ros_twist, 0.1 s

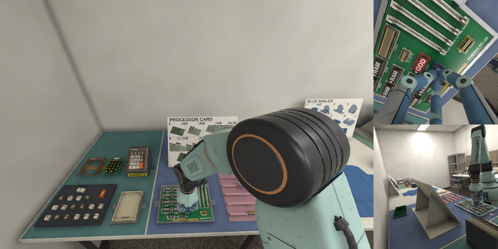R 368 193 37, -1 0 -100, -100 -4 1, 0, tips 0 -6 148, 7 5 148, -7 5 147. Base. Camera 62 207 691, 83 -3 -56, -4 -100 0

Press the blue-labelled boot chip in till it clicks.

twist: {linear: {x: -0.003, y: 0.000, z: -0.024}, angular: {x: 0.00, y: 0.00, z: 0.00}}
gripper: {position: 0.000}
thumb: {thumb_x: 0.000, thumb_y: 0.041, thumb_z: -0.025}
index: {index_x: -0.039, index_y: -0.020, index_z: -0.027}
middle: {middle_x: 0.041, middle_y: -0.025, middle_z: -0.027}
cmd_vel: {linear: {x: 0.000, y: 0.000}, angular: {z: 0.00}}
